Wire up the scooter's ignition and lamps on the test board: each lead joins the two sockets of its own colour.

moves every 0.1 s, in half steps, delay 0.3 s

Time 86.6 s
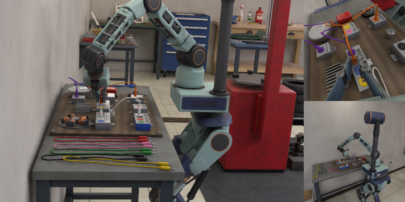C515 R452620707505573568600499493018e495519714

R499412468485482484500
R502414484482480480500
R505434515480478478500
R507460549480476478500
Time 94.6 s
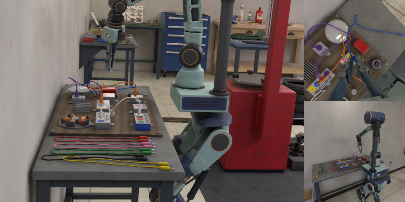C515 R456592750487596526545482587010e541487755

R503504390507514529500
R505508392507514529500e418518472
R506516396507514529500
R505542412507514527500
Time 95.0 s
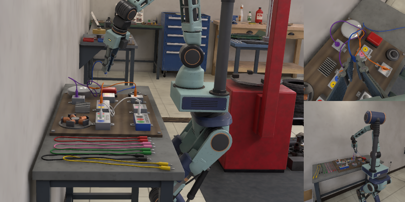C515 R456592726470589534557488581010e536488752

R505568432506512523500
R502580462502508516500
R499576488501504508500
R500560500500502504500
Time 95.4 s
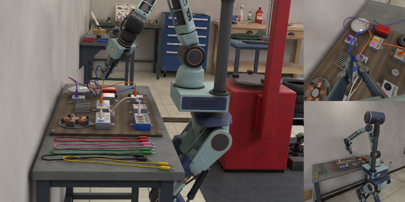C515 R457596705456579544566495575010e516494742

R500542502
R500520502
R500506500
R502500500500500500500
